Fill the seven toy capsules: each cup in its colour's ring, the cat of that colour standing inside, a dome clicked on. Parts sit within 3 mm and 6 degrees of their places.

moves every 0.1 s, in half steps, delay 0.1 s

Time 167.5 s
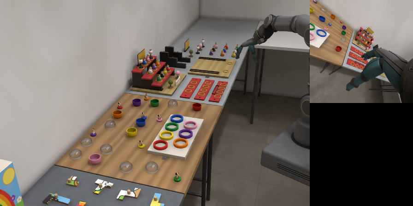C528 R607661657500600500427500569081t513490603i518589604m503590605e647605566

hold
R500494502
R500482502e500482500
R500462500e500464500
R500444500e500448500
R500438500e500444500
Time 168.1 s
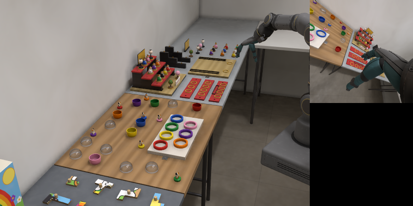C528 R607659657500600500427500569081t513490603i518589604m503590605e647603566

R498436502e500444500
R498442502e500444500
R500450500e500446500
R500468500e500454500
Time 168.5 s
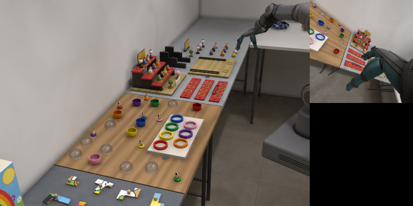C528 R607649657500600500427500569081t513490603i518589604m503590605e648593566

hold
hold
hold
R500498502
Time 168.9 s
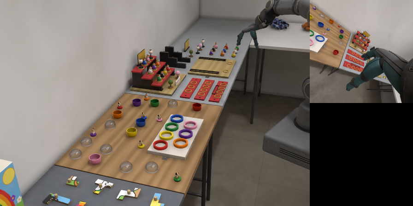C528 R607644657500600500427500569081t513490603i518589604m503590605e647587566

hold
hold
B502500503
B506499510
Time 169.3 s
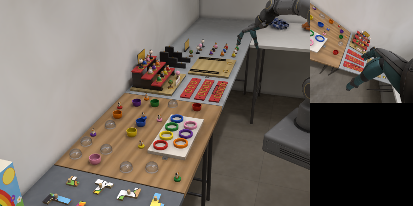C528 R607644657500600500427500569081t513490603i518589604m503590605e647588566

B514498522
B521497535
B529497546
B535496556
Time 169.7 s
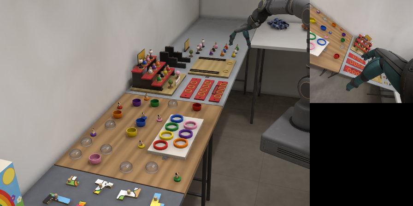C528 R596644658500600500423500564081t513490603i518589604m503590605e643588569

B541496565
B545496574
B549496579
B552495583
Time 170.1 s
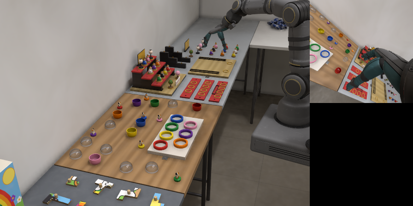C528 R564644656500600500412500548081t513490603i518589604m503590605e629588577

B553495585
B553496586
B551496584
B549496580
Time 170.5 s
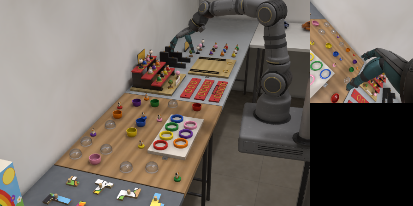C528 R526644645500600500403500526081t513490603i518589604m503590605e607588583

B546496574
B542496567
B536496559
B530497549
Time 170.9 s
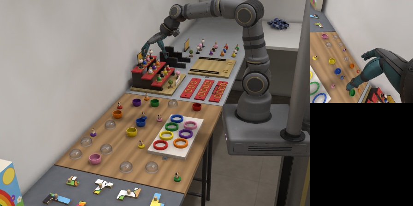C528 R496644628500600500400500506081t513490603i518589604m503590605e587588584

B523497538
B516498526
B508499513
hold
